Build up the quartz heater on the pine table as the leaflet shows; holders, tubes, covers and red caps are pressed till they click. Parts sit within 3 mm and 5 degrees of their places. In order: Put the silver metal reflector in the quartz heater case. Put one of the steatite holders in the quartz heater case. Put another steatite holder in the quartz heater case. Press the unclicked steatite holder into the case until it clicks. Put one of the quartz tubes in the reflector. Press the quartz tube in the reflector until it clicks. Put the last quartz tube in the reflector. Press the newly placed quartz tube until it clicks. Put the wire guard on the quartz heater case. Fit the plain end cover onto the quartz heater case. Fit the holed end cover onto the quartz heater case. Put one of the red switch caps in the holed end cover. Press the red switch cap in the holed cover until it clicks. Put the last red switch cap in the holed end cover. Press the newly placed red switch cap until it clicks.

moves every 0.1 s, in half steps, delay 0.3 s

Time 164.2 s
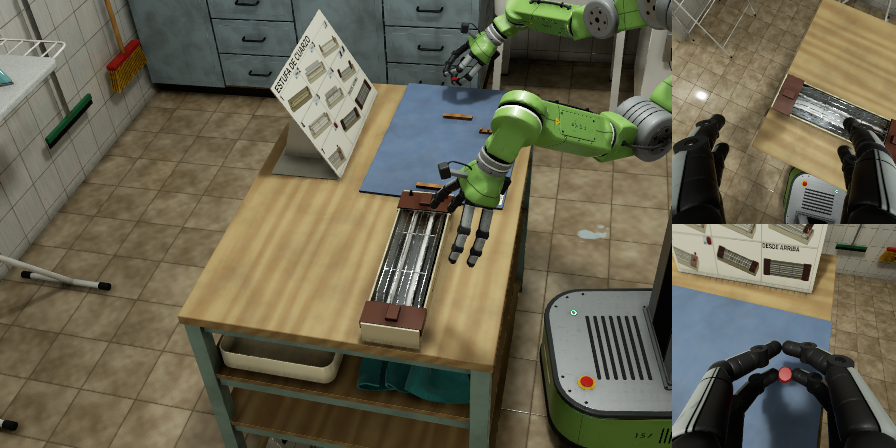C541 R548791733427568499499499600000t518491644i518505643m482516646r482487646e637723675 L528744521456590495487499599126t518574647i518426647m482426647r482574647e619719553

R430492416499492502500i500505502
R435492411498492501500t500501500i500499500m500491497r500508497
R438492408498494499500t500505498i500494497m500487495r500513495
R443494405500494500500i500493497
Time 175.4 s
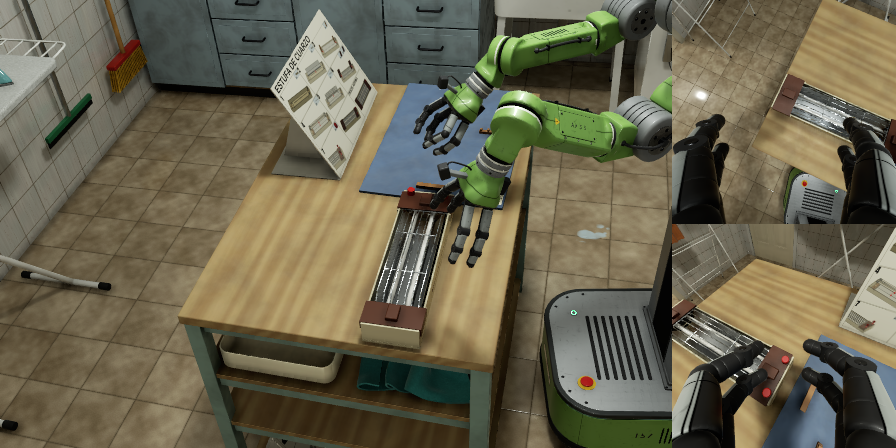C541 R525762619429568481475500597042t518471646i518529647m482529647r482472647e642715658 L528744520456590496487499599126t518574647i518426647m482426647r482574647e619719553

hold
hold
hold
hold
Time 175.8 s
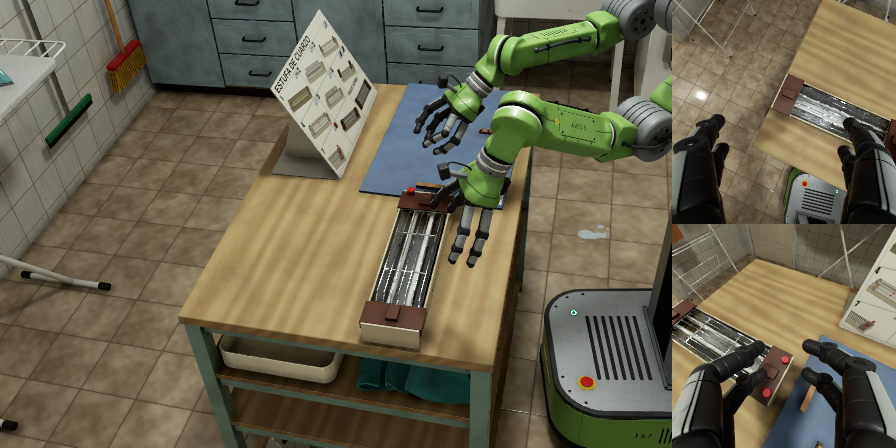C541 R525762619429568482475500597040t518472646i518528647m482528647r482472647e642715658 L528744520456590496487499599126t518574647i518426647m482426647r482574647e620719553

hold
hold
hold
hold
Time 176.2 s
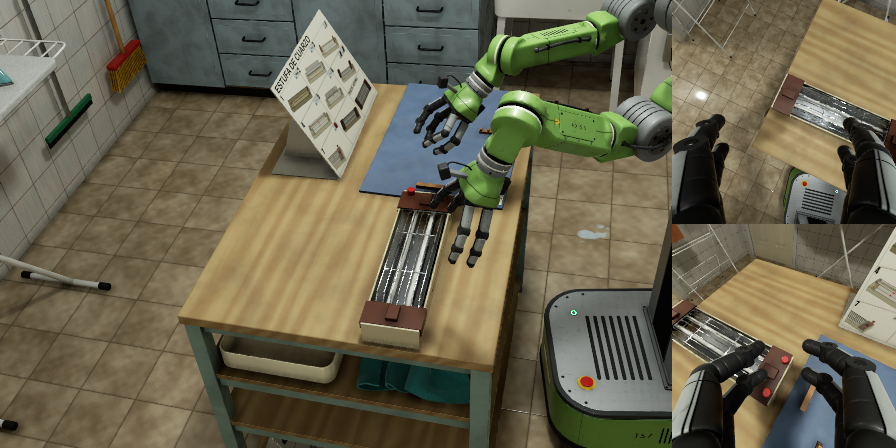C541 R525762619429568482475500597040t518472646i518528647m482528647r482472647e642715658 L528744520456590496487499599126t518574647i518426647m482426647r482574647e620719553

done
